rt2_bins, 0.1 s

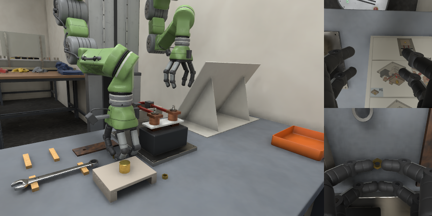R 459 -122 -1, 0 0 -100, -98 -20 0, 9, tips 18 -13 131, 18 12 131, -18 6 131, -18 -7 130. L 259 179 169, 0 0 -100, -21 98 0, 71, tips 18 44 147, 18 -43 146, -18 -44 147, -18 44 146. Base. Camera 948 -262 271, -86 45 -25, 46 89 5

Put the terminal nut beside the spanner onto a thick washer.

0 128 128 128 128 128 128 255 128 130 126 128 125 126 128 125 126 128 131 126 128 128 128 128 128 128 109 128 128 128 128 128 128 128 128 128 128 128 128 128 128 128
